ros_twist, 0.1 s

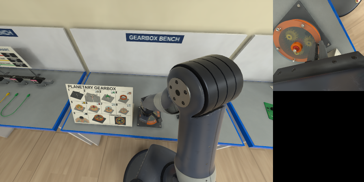R 271 274 76, 0 1 -100, -100 -8 -1, 7. Base. Camera 5 191 751, 53 30 -80, 49 -87 0

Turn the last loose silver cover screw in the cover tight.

twist: {linear: {x: 0.000, y: 0.000, z: 0.000}, angular: {x: 0.00, y: 0.00, z: 0.00}}
gripper: {position: 0.000}
cmd_vel: {linear: {x: 0.000, y: 0.000}, angular: {z: 0.00}}
